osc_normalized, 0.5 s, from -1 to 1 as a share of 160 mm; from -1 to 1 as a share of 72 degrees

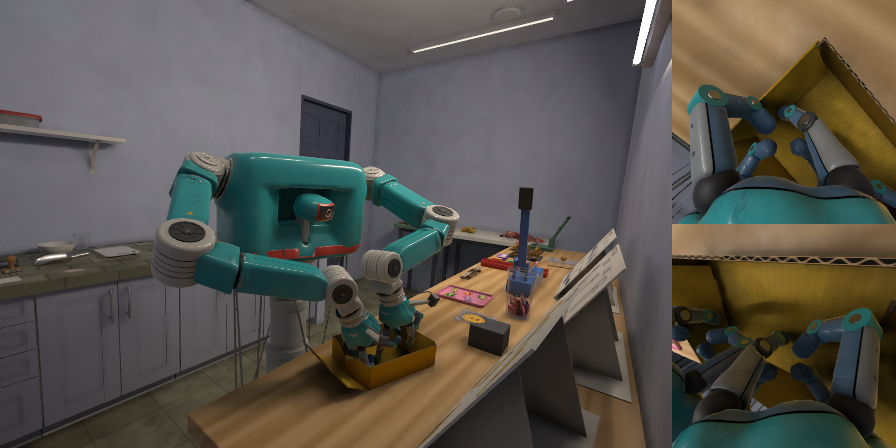R 409 17 14, 2 52 -85, -72 -58 -37, 5, tips 0 1 123, 20 0 91, 0 19 91, -20 0 91. L 417 108 33, 4 42 -91, 100 -4 3, 8, tips 0 1 124, 19 0 91, 0 -20 91, -19 0 91. Base. Camera 909 -446 399, -82 56 -13, 55 83 5

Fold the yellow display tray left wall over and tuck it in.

[0.000, 0.000, 0.000, 0.000, 0.000, 0.000, 0.84, 0.000, 0.000, 0.000, 0.000, 0.000, 0.000, 0.000, 0.000, 0.000, 0.000, 0.000, 0.000, 0.000, 0.036, -0.001, 0.009, 0.008, 0.003, 0.91, 0.000, -0.006, -0.004, 0.000, 0.000, 0.000, 0.000, 0.000, 0.000, 0.000, 0.000, 0.000, 0.000, 0.000, 0.000]
